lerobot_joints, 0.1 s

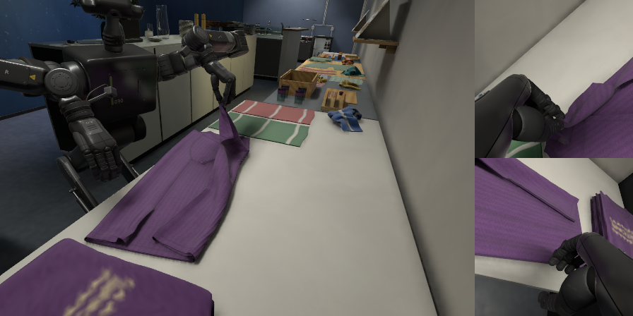R joints -16 112 28 134 74 -59 65, 424 -286 883, -7 0 -100, 100 0 -7, 41, tips 15 18 124, 21 75 125, 4 75 125, -12 76 121, -27 77 109. L joints 125 39 -89 122 75 -98 95, 468 132 986, 4 1 -100, -96 -26 -4, 0, tips 14 -41 125, 22 -52 126, 3 -51 125, -13 -47 122, -27 -49 109. Torso joints 171. Base. Camera 1032 -577 1249, -50 73 -47, 81 59 5
{"right_j1.pos": -16.1, "right_j2.pos": 112.2, "right_j3.pos": 28.4, "right_j4.pos": 133.8, "right_j5.pos": 74.2, "right_j6.pos": -58.7, "right_j7.pos": 64.6, "right_grip.pos": 43, "right_thumb_x.pos": 15.0, "right_thumb_y.pos": 18.4, "right_thumb_z.pos": 124.5, "right_index_x.pos": 21.0, "right_index_y.pos": 74.7, "right_index_z.pos": 125.1, "right_middle_x.pos": 3.8, "right_middle_y.pos": 75.0, "right_middle_z.pos": 125.1, "right_ring_x.pos": -12.1, "right_ring_y.pos": 75.8, "right_ring_z.pos": 121.4, "right_little_x.pos": -27.2, "right_little_y.pos": 77.2, "right_little_z.pos": 109.2, "left_j1.pos": 125.0, "left_j2.pos": 39.5, "left_j3.pos": -89.3, "left_j4.pos": 122.4, "left_j5.pos": 75.4, "left_j6.pos": -98.3, "left_j7.pos": 95.1, "left_grip.pos": 0, "left_thumb_x.pos": 14.3, "left_thumb_y.pos": -41.1, "left_thumb_z.pos": 124.8, "left_index_x.pos": 21.7, "left_index_y.pos": -51.6, "left_index_z.pos": 126.1, "left_middle_x.pos": 2.8, "left_middle_y.pos": -50.6, "left_middle_z.pos": 125.4, "left_ring_x.pos": -12.9, "left_ring_y.pos": -47.1, "left_ring_z.pos": 121.8, "left_little_x.pos": -27.1, "left_little_y.pos": -49.1, "left_little_z.pos": 109.5, "t1.pos": 170.7, "forward.pos": 0.0, "left.pos": 0.0, "turn_left.pos": 0.0}

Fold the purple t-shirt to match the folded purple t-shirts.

{"right_j1.pos": -16.1, "right_j2.pos": 112.2, "right_j3.pos": 28.4, "right_j4.pos": 133.8, "right_j5.pos": 74.2, "right_j6.pos": -58.7, "right_j7.pos": 64.6, "right_grip.pos": 43, "right_thumb_x.pos": 15.0, "right_thumb_y.pos": 18.5, "right_thumb_z.pos": 124.5, "right_index_x.pos": 21.1, "right_index_y.pos": 74.6, "right_index_z.pos": 125.1, "right_middle_x.pos": 3.8, "right_middle_y.pos": 74.8, "right_middle_z.pos": 125.0, "right_ring_x.pos": -12.8, "right_ring_y.pos": 75.3, "right_ring_z.pos": 122.1, "right_little_x.pos": -27.1, "right_little_y.pos": 77.3, "right_little_z.pos": 109.2, "left_j1.pos": 123.9, "left_j2.pos": 38.8, "left_j3.pos": -89.5, "left_j4.pos": 126.1, "left_j5.pos": 74.9, "left_j6.pos": -99.1, "left_j7.pos": 99.4, "left_grip.pos": 0, "left_thumb_x.pos": 19.7, "left_thumb_y.pos": -78.0, "left_thumb_z.pos": 104.8, "left_index_x.pos": 18.9, "left_index_y.pos": -28.2, "left_index_z.pos": 114.9, "left_middle_x.pos": 4.7, "left_middle_y.pos": -40.4, "left_middle_z.pos": 119.6, "left_ring_x.pos": -12.9, "left_ring_y.pos": -47.0, "left_ring_z.pos": 121.8, "left_little_x.pos": -27.0, "left_little_y.pos": -49.0, "left_little_z.pos": 109.5, "t1.pos": 170.7, "forward.pos": 0.0, "left.pos": 0.0, "turn_left.pos": 0.0}
